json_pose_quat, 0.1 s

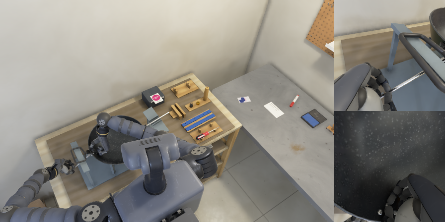R 530 116 168, -2 84 -54, -43 -49 -76, 0, tips 18 35 106, 19 54 108, 7 45 62, -10 43 56, -22 42 51. L 534 235 93, -25 -59 -76, -97 15 20, 0, tips 17 -41 105, 19 -56 107, 7 -45 63, -10 -43 56, -22 -41 51. Base. Camera -297 180 1478, 52 -33 -78, -51 -86 2
{"right": {"position": [0.530, 0.116, 0.168], "rotation": [0.466, -0.857, 0.189, 0.113], "gripper": 0.000, "thumb": [0.018, 0.035, 0.106], "index": [0.019, 0.054, 0.108], "middle": [0.007, 0.045, 0.062], "ring": [-0.010, 0.043, 0.056], "little": [-0.022, 0.042, 0.051]}, "left": {"position": [0.534, 0.235, 0.093], "rotation": [0.313, 0.636, -0.691, 0.142], "gripper": 0.000, "thumb": [0.017, -0.041, 0.105], "index": [0.019, -0.056, 0.107], "middle": [0.007, -0.045, 0.063], "ring": [-0.010, -0.043, 0.056], "little": [-0.022, -0.041, 0.051]}, "base": [0.000, 0.000, 0.000]}

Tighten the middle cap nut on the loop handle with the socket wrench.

{"right": {"position": [0.531, 0.116, 0.167], "rotation": [0.465, -0.857, 0.189, 0.113], "thumb": [0.019, 0.039, 0.104], "index": [0.020, 0.051, 0.105], "middle": [0.007, 0.045, 0.063]}, "left": {"position": [0.536, 0.234, 0.094], "rotation": [0.260, 0.650, -0.685, 0.201], "gripper": 0.001, "thumb": [0.021, -0.062, 0.092], "index": [0.028, -0.027, 0.074], "ring": [-0.011, -0.042, 0.056], "little": [-0.021, -0.041, 0.052]}}
